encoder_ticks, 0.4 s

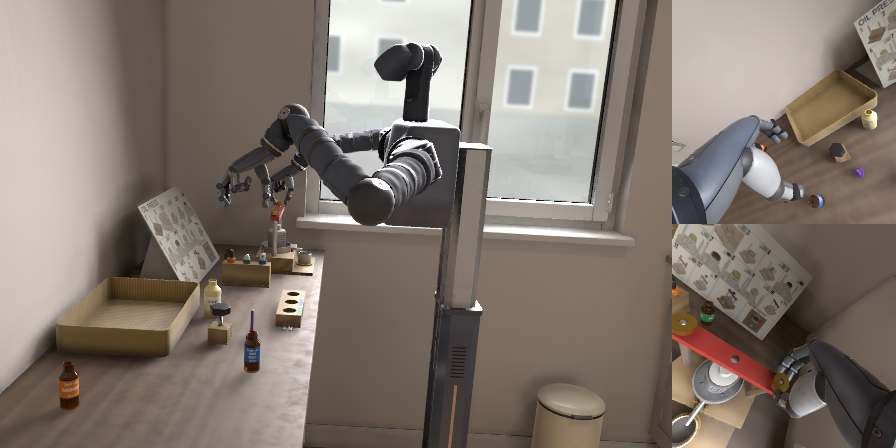R joints 89 101 -99 105 82 -44 10, 436 -540 217, -1 0 -100, 100 -5 -1, 20, tips 13 30 124, 25 65 125, 5 63 125, -10 41 57, -22 40 52. L joints 67 69 -42 127 69 -93 49, 468 290 375, 0 0 -100, -100 0 0, 73, tips 15 -3 125, 24 -91 126, 7 -91 125, -10 -40 66, -22 -39 60. Torso joints 831. Base. Camera 298 1838 682, -3 -98 -22, -100 1 6
3058,3195,920,3243,2975,1550,2163,20,13,30,124,25,65,125,5,63,125,-10,41,57,-22,40,52,2809,2833,1567,3494,2839,991,2609,73,15,-3,125,24,-91,126,7,-91,125,-10,-40,66,-22,-39,60,831,0,0,2048

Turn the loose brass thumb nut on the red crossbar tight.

3030,3147,941,3336,2641,1341,2817,5,19,57,113,21,51,121,5,49,119,-10,42,56,-22,42,51,2809,2832,1567,3492,2838,992,2608,73,15,-2,125,24,-91,126,7,-91,125,-10,-40,66,-21,-39,59,831,0,0,2048
